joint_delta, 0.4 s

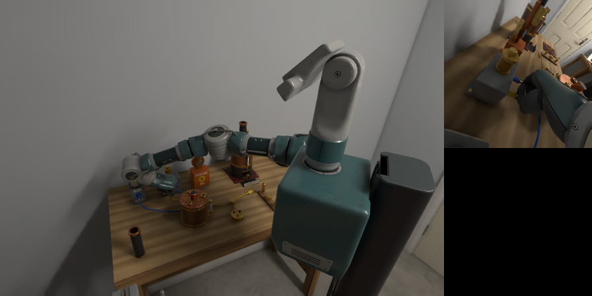R joints 85 1 -106 44 -94 115 -9, 599 -81 36, 4 -13 -99, -62 -78 8, 0, tips 23 61 91, 19 51 107, 6 45 63, -10 43 56, -22 42 51. Torso joints 690. Base. Camera 20 494 701, 43 -76 -49, -87 -50 0

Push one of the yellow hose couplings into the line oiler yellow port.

R502491499498496498510500t499504502i507473475m500499501r500500500l500499500 B500500500
